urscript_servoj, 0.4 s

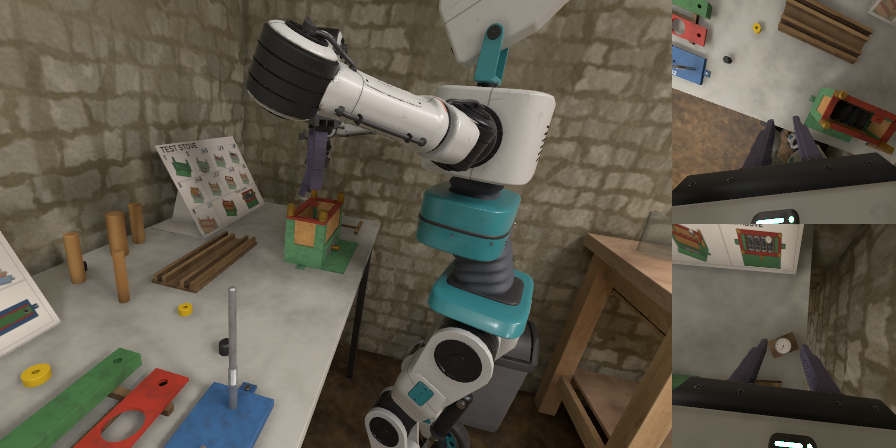R joints 92 20 -109 50 -81 62 15, 685 -185 95, 27 7 -96, 27 -96 0, 61. L joints 115 67 -89 129 -67 102 114, 320 265 270, 0 0 -100, 76 -65 0, 34. Torso joints 375. Base. Camera -89 823 430, 49 -80 -34, -83 -55 10
servoj([1.6080, 0.3430, -1.9021, 0.8728, -1.4057, 1.0792, 0.2541]) # right
rq_move(133) # right
servoj([2.0063, 1.1728, -1.5580, 2.2477, -1.1757, 1.7833, 1.9863]) # left
rq_move(188) # left
set_torso([0.375])
set_base([0.000, 0.000, 0.0000])

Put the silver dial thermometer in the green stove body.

servoj([1.5898, 0.3336, -1.9021, 0.8531, -1.4075, 1.0670, 0.2457]) # right
rq_move(150) # right
servoj([2.0057, 1.1714, -1.5583, 2.2463, -1.1762, 1.7832, 1.9860]) # left
